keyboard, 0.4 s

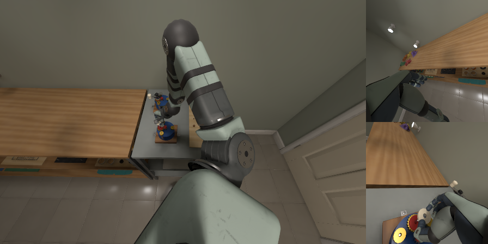R -141 600 408, -15 97 -21, -59 8 80, 14, tips 14 20 91, 14 57 92, 5 37 57, -8 35 51. L -533 312 -29, 0 100 0, 81 0 -59, 81, tips 13 10 103, 18 -89 104, 3 -89 105, -11 -90 102. Base. Head -54 55. Camera 734, 0 82 57, 100 0 0

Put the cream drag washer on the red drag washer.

R> d1 f8 x3
